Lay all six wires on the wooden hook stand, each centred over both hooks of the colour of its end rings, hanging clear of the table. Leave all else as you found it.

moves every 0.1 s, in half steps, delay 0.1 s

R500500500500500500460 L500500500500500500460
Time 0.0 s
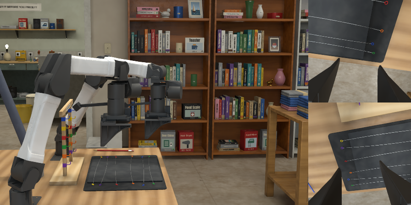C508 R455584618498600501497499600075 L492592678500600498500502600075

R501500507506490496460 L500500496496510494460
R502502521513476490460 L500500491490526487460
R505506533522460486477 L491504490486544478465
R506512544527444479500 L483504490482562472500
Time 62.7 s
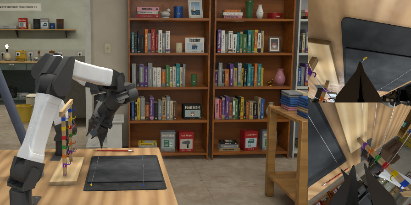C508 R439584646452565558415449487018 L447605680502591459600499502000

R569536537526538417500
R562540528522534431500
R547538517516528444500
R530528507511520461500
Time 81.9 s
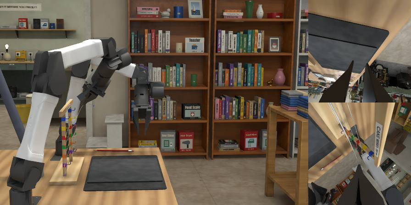C508 R435553645453562563419442498000 L487595694503583444600501506024

hold
hold
hold
hold
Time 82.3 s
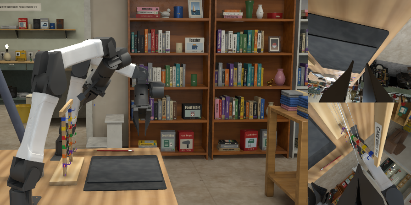C508 R435553644453562563419442498000 L487595694503583444600501506024

hold
hold
hold
hold
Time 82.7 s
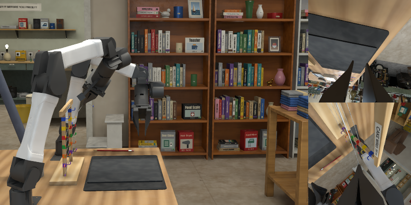C508 R435553644453562563419442498000 L487595694503583444600501506024

R483500499496490498500
R476508496493482490500
R469508501496476485500
R467512505497474481500
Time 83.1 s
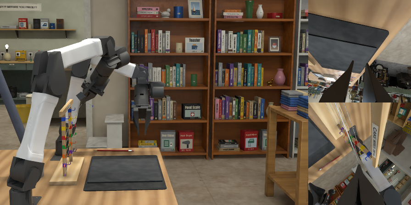C508 R433552644452563561418443495000 L487595694503583444600501506024

R468510503499482482500
R471506500500492485500
R473506497499498487500
R476506496502502486500
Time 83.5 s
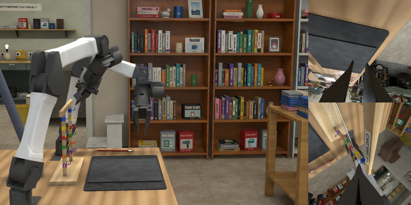C508 R427553645450566556416447488000 L487595694503583444600501506024

R479502497
R483504499508502486500
R493510501
R499518502
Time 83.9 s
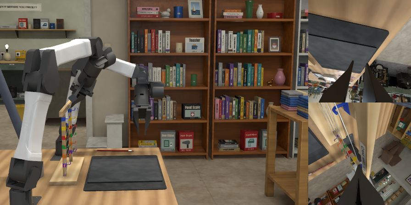C508 R423555644451567556415449487000 L487595694503583444600501506024

R506522501507502494500
R507522499507500494500
R508512497
hold
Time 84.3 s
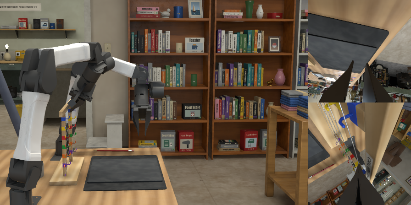C508 R423560644451568555415449488000 L487595694503583444600501506024

R506492501
hold
hold
hold
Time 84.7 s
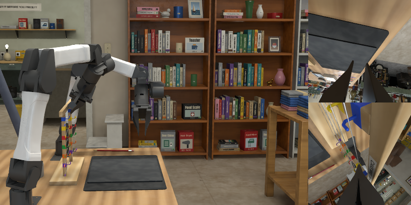C508 R423561644452568556415449488000 L487595694503583444600501506024

hold
hold
hold
R503490497507500494511
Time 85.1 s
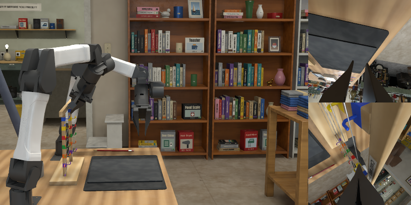C508 R423561644452567556415449487000 L487595695503583444600501506024

hold
hold
hold
R504488495506498496500
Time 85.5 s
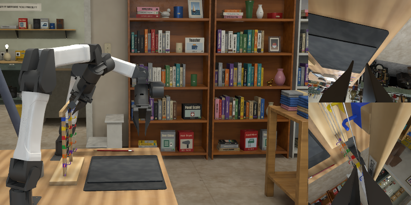C508 R423561644452567556415449487011 L487595695503583444600501506024

R505484494501498503500
R510478491498496505500
R524472491
R546476494499496497500
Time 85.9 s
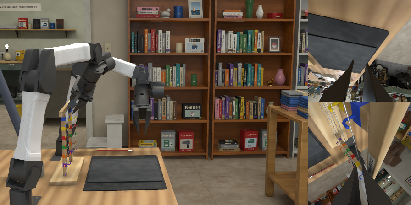C508 R424559643452568556414450487011 L487595695503583444600501506024

R580494492498500484500
R610504483502506466500
R630506473513514442500
R632506460516518429500
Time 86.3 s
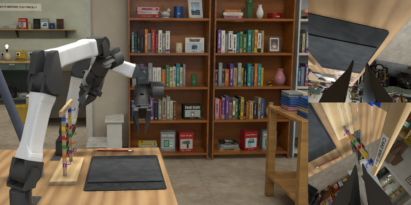C508 R435556643458569559411456488011 L487595694503583444600500506024

R614504455520518426500
R590492455519516434500
R564486465
R546490475511508465500
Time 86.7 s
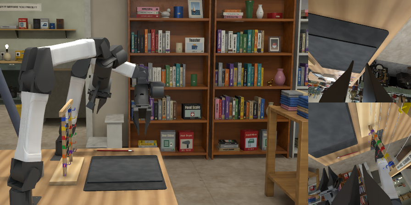C508 R447559636481574565402480495011 L487595695503583444600500506024

hold
hold
hold
hold
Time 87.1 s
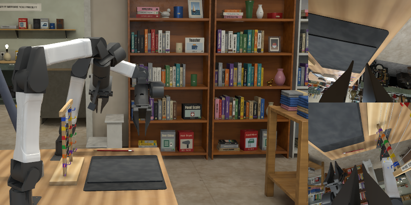C508 R450559634488574567401487496011 L487595695503583444600500506024

hold
hold
R511496494 L500500500500500500500
hold
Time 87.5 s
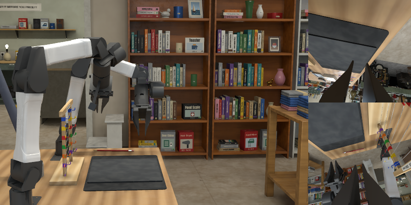C508 R451559634488573567401488496011 L487595695503583444600500506024

hold
hold
R511494494502502490534 L500500500500500500521
hold
hold
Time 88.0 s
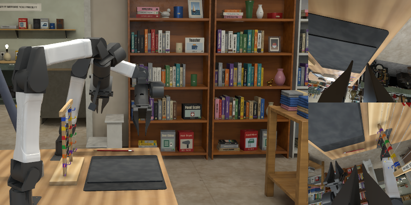C508 R451559634488574567401488496019 L487595694503583444600500506037

hold
hold
hold
hold
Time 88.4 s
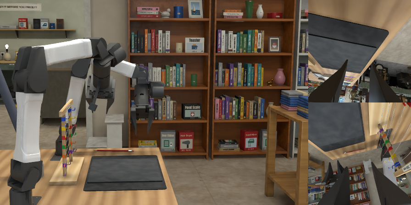C508 R451559634489574567401488496045 L487595694503583444600500506045

hold
hold
hold
hold
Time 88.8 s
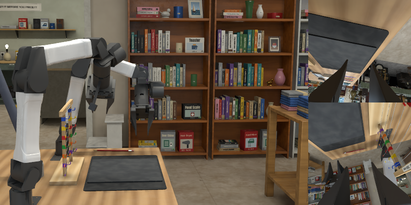C508 R451559634489574567401488496045 L487595694503583444600500506045

hold
hold
hold
hold
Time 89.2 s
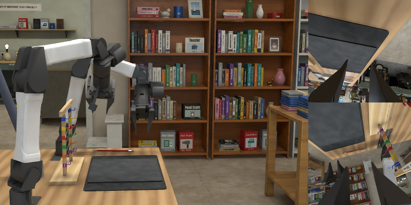C508 R451559634489574567401488497045 L487595694503583444600500506045

done
